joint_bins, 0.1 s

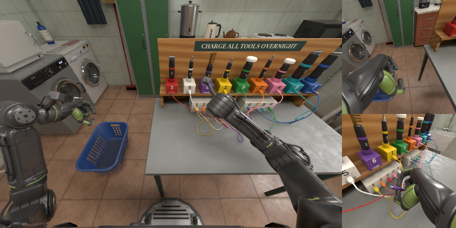R joints 49 34 -46 121 12 -114 115, 525 -201 162, 49 20 -85, 44 -90 4, 1, tips 18 33 107, 23 55 108, 7 45 62, -10 43 56, -22 42 50. L joints 17 36 22 124 53 -99 36, 443 337 180, 16 -44 -88, -96 -28 -4, 17, tips 17 -25 106, 17 -69 107, 6 -44 74, -10 -40 66, -22 -39 59. Torso joints 386. Base. Head 0 46. Camera 103 2 556, 69 0 -72, 0 -100 0

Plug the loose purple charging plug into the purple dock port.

141 130 113 123 138 127 142 0 129 130 126 129 127 127 128 128 128 128 128 128 128 128 128 128 128 128 128 128 128 128 45 128 128 128 128 128 128 128 128 128 128 128 128 128 128 128 128 128 128 128 128 128
